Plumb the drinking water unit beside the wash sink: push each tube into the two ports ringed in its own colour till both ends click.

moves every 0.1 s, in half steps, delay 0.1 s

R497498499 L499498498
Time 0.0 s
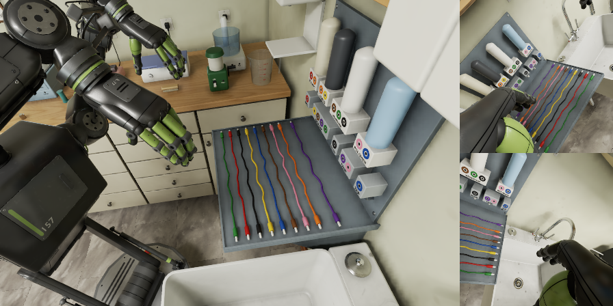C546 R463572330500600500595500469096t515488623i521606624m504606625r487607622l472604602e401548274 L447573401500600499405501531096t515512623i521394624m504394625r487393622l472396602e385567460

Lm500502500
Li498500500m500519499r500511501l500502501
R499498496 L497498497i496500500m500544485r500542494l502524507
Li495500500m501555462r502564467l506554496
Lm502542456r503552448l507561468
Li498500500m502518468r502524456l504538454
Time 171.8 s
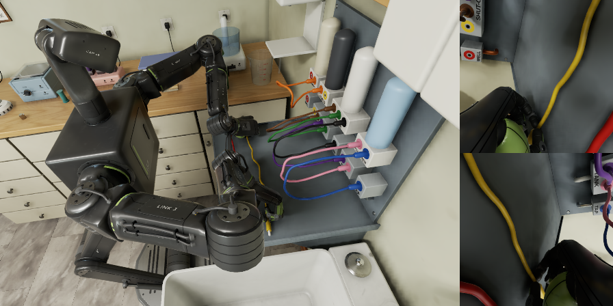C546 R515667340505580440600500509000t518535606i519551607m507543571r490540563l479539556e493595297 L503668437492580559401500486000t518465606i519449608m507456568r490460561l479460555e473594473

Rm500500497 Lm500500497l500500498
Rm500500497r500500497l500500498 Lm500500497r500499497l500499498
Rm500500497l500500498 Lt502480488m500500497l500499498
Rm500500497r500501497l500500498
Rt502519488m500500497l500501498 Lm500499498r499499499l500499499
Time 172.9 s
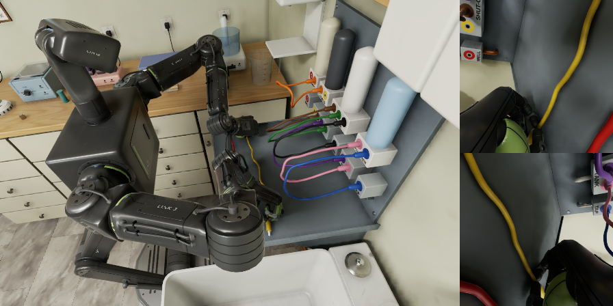C546 R514667340505580440600500509000t518535606i519551607m507544563r490542557l478541551e493595296 L503668437492580559401500486000t518465606i519449608m507455563r490458556l478458551e473594473

R493458498t502517491i503485490r500501499e493470494 L494460500t502483490i504516488r500499499e490472506
R494440500t501512494i502488493m500501499l500501499e488460492 L491444499500502500500t501488493i503512491m500500499l500500499e486462508
R493444505502492499500t501510495i502491494r500501499e487468484 L493448498501512497500t501490495i502510493
R495458509505480496500i502490494e485476472 L497466497500526496500
R497474510507472495500e483482472 L500482496500534494500t501490495
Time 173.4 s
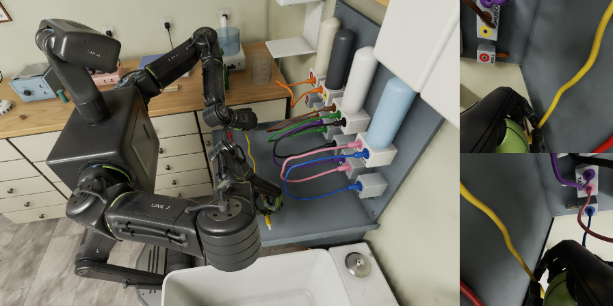C546 R513656340508581442599500513000t518535607i519551608m507546562r490543555l478542550e490587293 L502657436497580560400501493000t518465607i519449608m507455562r490457555l478458550e468586476

R498484512507470495500l500499501 L503488497502538493500l500500501
R501486513508470493500 L506490498500538494500
R500484515509470494500 L510492498499538492500m500500501
R498480518509470494500m500500501 L513492499496538491500
R498474522508470493500 L514492499496538491500i502511493
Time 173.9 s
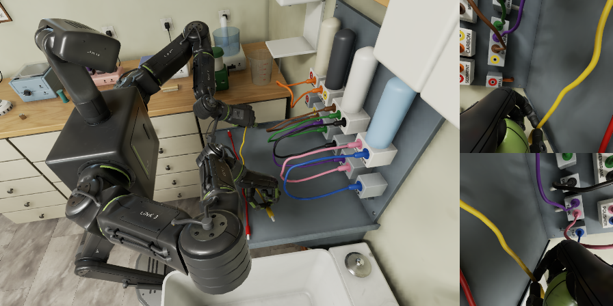C546 R514651344527584452591493540000t518535607i519551608m507546562r490543555l478542551e485585284 L506654436523580556404508528000t518465607i520449608m507455562r490457555l478458551e459586487

R496468527507470495500 L512492497494536490500t501487493i502513491l501500500e449508546
R492460535507472495500 L507494497492536490500t501489494i502511492e443522551
R488454541507474495500 L506494498489536489500t501487493i502512491e431542559
R486454546507474495500 L502494499489536489500t502485492i503514490
R486452551507476495500e494474507 L499494498487536488500t501483490i503516488
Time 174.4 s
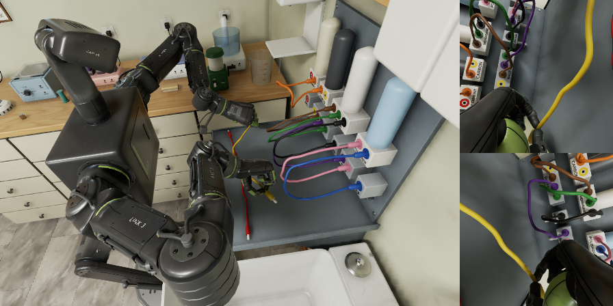C546 R514641354543584467577485562000t518535607i519551608m507546563r490543555l478542551e482581281 L510653435547579539420520557000t518465607i520449608m507455563r490457555l478458551e443593500

R486450551507476495500e495472510 L499494496487536488500t502482489i504517487
R486448553507474495500e495476510 L497494497487534488500t502480487i504519485e425546534
R487448555507474495500e495480510 L496494495484534487500
R489450558507474495500e499482513 L494494496482534488500
R490450558507474495500e501484513 L493492494482532488500
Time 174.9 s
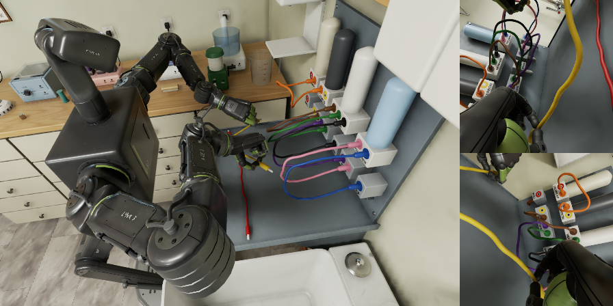C546 R510628370552584483559478578000t518535607i519551608m507546563r490543555l478542551e481575284 L510652434565576510446536576000t518465607i519450608m507455563r490457555l478458551e424603509

R495458552507476495500e502488510 L496492495482528488500
R498466544507478495500 L498494494483522490500t502483490i504516488m500500499
R500470539507480495500 L500494494484520491500t501487493i503513491
R500478532506482498500 L502492493486516492500t501490495i502510493
R503486525504486499500 L503492497489510494500
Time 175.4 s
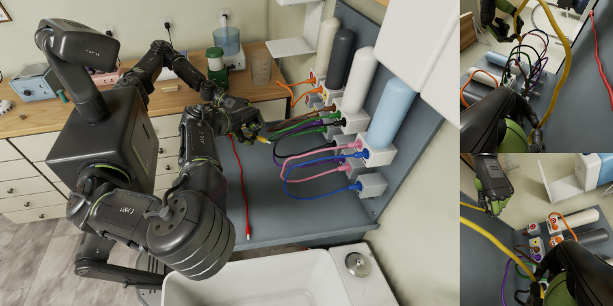C546 R510618384558582499541472587000t518535607i519551608m507546563r490543555l478542551e481573287 L510651432571569484468552579000t518465607i519449609m507455562r490457555l478458551e416610510

R505490519503488497500 L505492496490506495500
R507490517503488497500 L506492493490504497500
R506492515504490499500 L509492494490504495500m500500501
R508492514504490499500 L509492494490506495500
R510490520503488497500 L509494496488506496500
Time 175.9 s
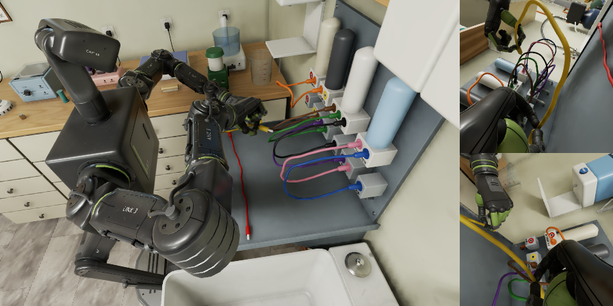C546 R512616390558581508531469590000t518535607i519551608m507546563r490543555l478542551e483574288 L512649431572564474474560576000t518465607i519449609m507455562r490457555l478458551e414621509

R521486531505480496500 L525486492480510493500
R534484543507472495500e510510509 L542482492470512490500
R545486544509470494500t501512494i502490493e510506513 L552478490466514490500
R552488544509470494500t502514493i503488492e512504519 L558476488467514492500
R557488542507472495500t502515491i503486490e513500527 L566474483467514492500
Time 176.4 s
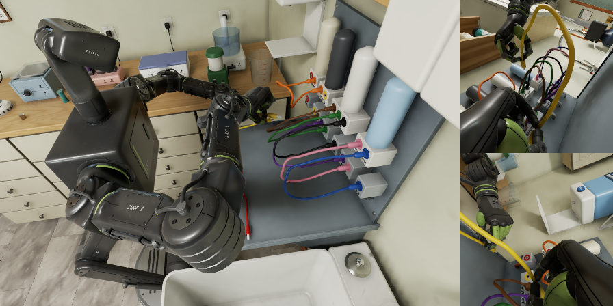C546 R521613402558578525509464593000t518535607i519551608m507546563r490543555l478542551e485576291 L522646429572550452486578561000t518465607i519449609m507455563r490457555l478458551e421644500

R562490538507476495500t502517490i503485489e509484539 L572472480467514492500
R564494531507482495500t502519489i504483487e504476543 L568474482472510494500
R565492524505488496500t502521488i504482486e513500538 L561478487479508495500
R562494516503494497500t502517490i503485489m500500499 L553482488484506498500
R556498510503496497500t501512494i502489493l501501499 L548484490489502500500
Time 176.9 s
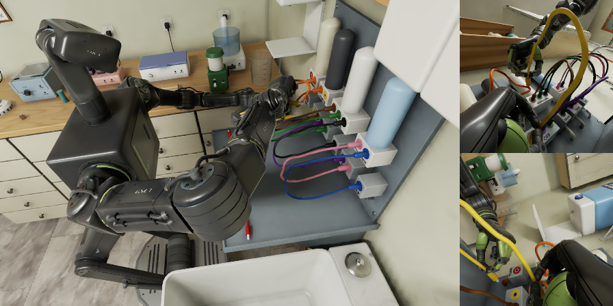C546 R538611411555575538491460591000t518535606i519551608m507546563r490543555l478542551e489576301 L540639424568531433496592539000t518465607i519449609m507455563r490457555l478458551e440655485

R542502503t501510495i502490494 L538488492492500501500
R527500498t501512494i502489493l501500500 L523490493
R512498497500498500500t501512494 L509492496
Rt501511495i502490494
L498498501
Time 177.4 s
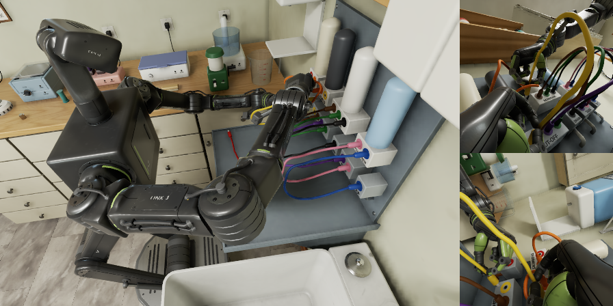C546 R547612412554574540489459591000t518535607i519551608m507546562r490543555l478542551e493586303 L548637423567528432496594534000t518465607i519449609m507455563r490457555l478458551e445655482

hold
R499498498m500500501
L499498498
hold
hold
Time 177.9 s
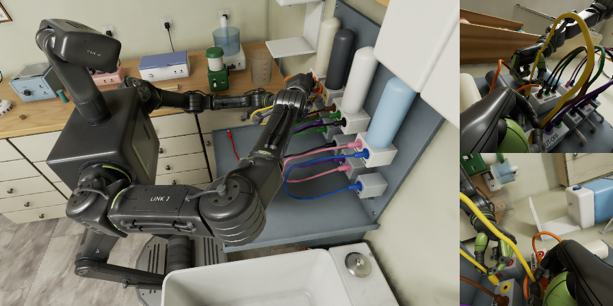C546 R548612412554574540489459591000t518535607i519551608m507545563r490543555l478542551e493586302 L548637423568528432496594534000t518465607i519449609m507455563r490457555l478458551e445655482

hold
hold
hold
hold
L502492499
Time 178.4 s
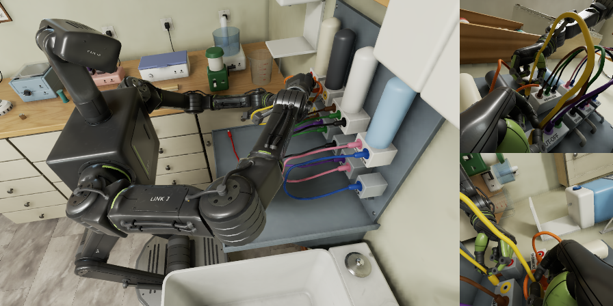C546 R548612412554574540489459591000t518535607i519551608m507545563r490543555l478542551e493586302 L548637423568528432496594534000t518465607i519449609m507455563r490457555l478458551e445655482

L505486502
L505486502
L505490502
hold
hold
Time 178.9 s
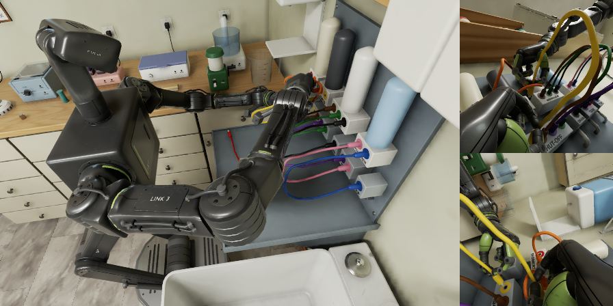C546 R548612412554574540489459591000t518535607i519551608m507545563r490543555l478542551e493586302 L550635424568528432496594534000t518465607i519449609m507455563r490457555l478458551e447653482

hold
L499498498
hold
L501498497
L504500499
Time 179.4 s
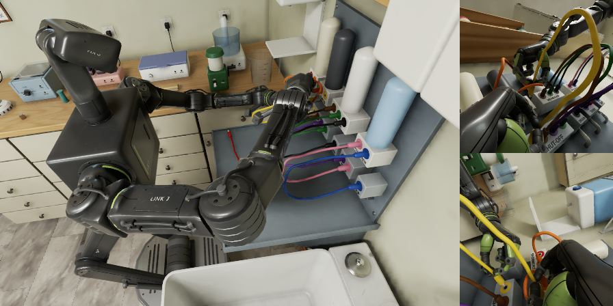C546 R548612412554574540489459591000t518535607i519551608m507545563r490543555l478542551e493586302 L550635424568528432496594534000t518465607i519449609m507455563r490457555l478458551e447653482

L508500499
L513498499
L515496500499496498500
L513496499499490496500
L513498499500484496500t501488494i502511492
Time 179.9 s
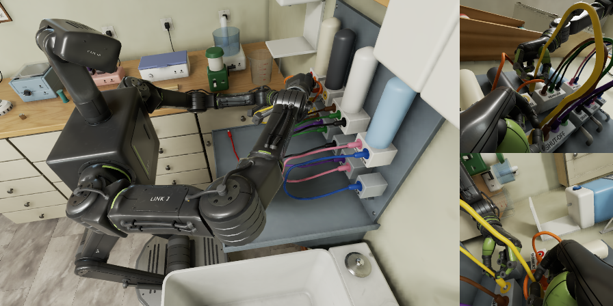C546 R547612412554574540489459591000t518535607i519551608m507545563r490543555l478542551e493586302 L553635424570526434496594534000t518465607i519449608m507455563r490457555l478458551e449654479

L516500498500480494500t501486493i503513491
L523502499500484496500t501485492i503514490
L531502503499492498500t501483490i503516488
L538498509t502481490i504517487
L540500510t502480489i504518486
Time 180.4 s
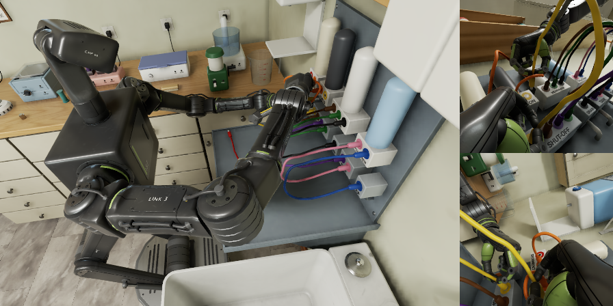C546 R547612412554574540489459591000t518535607i519551608m507545563r490543555l478542551e493586303 L556636424576524440496594533000t519465605i520450607m507455563r490457555l478458551e450656476

R506502500500500500500 L535500508i504518487
L535500508
L528500506i504518488
L515498505t501480491
R508504499 L501498502
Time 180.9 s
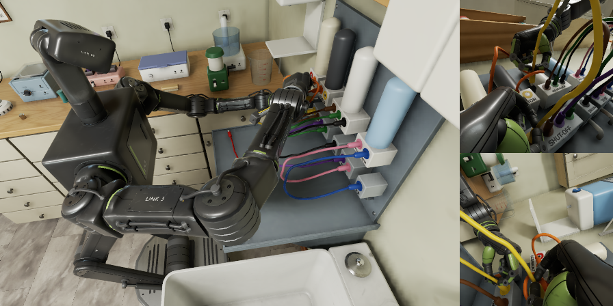C546 R546611412555574540489459591000t518535607i519551608m507545563r490543555l478542551e493586303 L556636424576524440496594533000t519465605i520450606m507455563r490457555l478458551e450656476

L488498498
L484498498t502480489i504518486
Lt502480488
L491496495
hold
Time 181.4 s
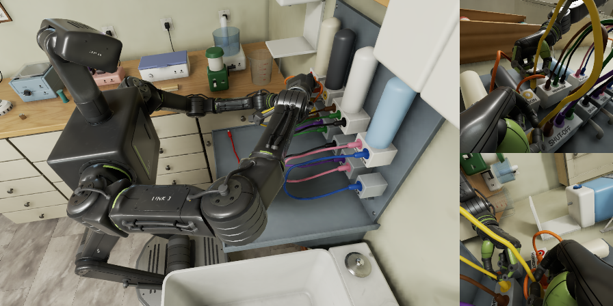C546 R548612413554574540489459591000t518535607i519551608m507545563r490543555l478542551e493586302 L555636424577524441496594533000t518464607i519449608m507455563r490457555l478458551e447657478

hold
hold
R500496506
R505492513
R508494514
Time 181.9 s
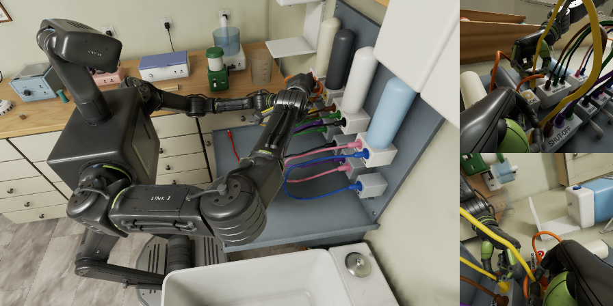C546 R548612413554574540489459591000t518535607i519551608m507545563r490543555l478542551e493586304 L555636424577524441496594533000t518464607i519449609m507455563r490457555l478458551e447657478

R508496510
R503498503
Ri502490493 Li504519484
Lt502480487
hold
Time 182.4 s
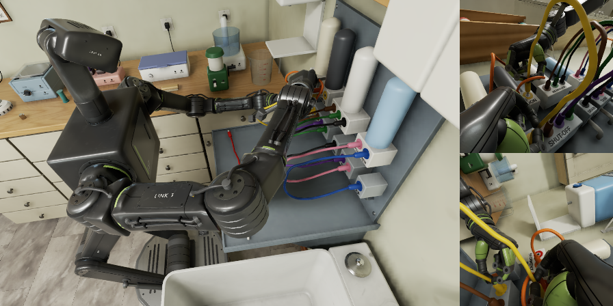C546 R550611416554574540489459591000t518535607i519551608m507545563r490543555l478542551e494587306 L555636424577524441496594533000t518464607i519449609m507455563r490457555l478458551e447657478

hold
hold
R497496497
R496496495
hold
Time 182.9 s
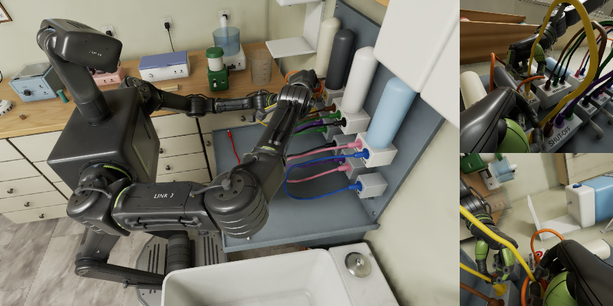C546 R550611415554574540489459591000t518535607i520551608m507546563r490543555l478542551e494587306 L555636424577524441496594533000t518464607i519449609m507455563r490457555l478458551e447657478

hold
hold
R501498497e502500506
R506498498
R510498498
R514500499499500498500
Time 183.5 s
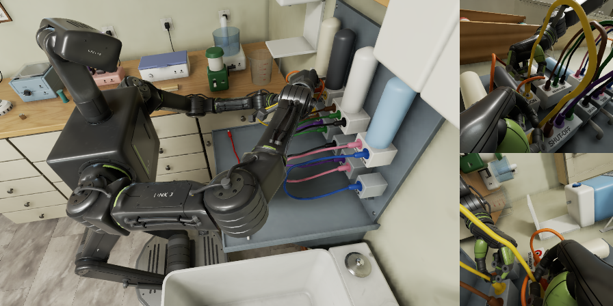C546 R551611415554574540489459591000t518535607i520551608m507546563r490543555l478542551e494587306 L555636424577524441496594533000t518464607i519449609m507455563r490457555l478458551e447657478

R513496495502502493500
R510496487501506487500
R516498485502508482500t501513493i502488492
R520500490502508482500t501515492i502487491
R525504492500506489500t502516491i503485489
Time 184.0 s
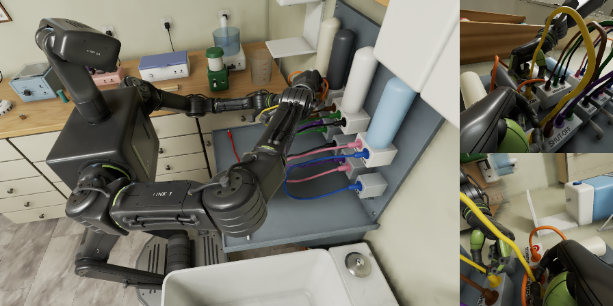C546 R555611414562568538489460591000t518535606i520551608m507546563r490543555l478542551e493584306 L555636424577524441496594533000t518464607i519449609m507455563r490457555l478458551e447657478

R534502493t502518490i503484488
R538504494t502520489i504483487
R538506492i504482487 Lt502479486
R536504492501502497500i504482489
Li505520483
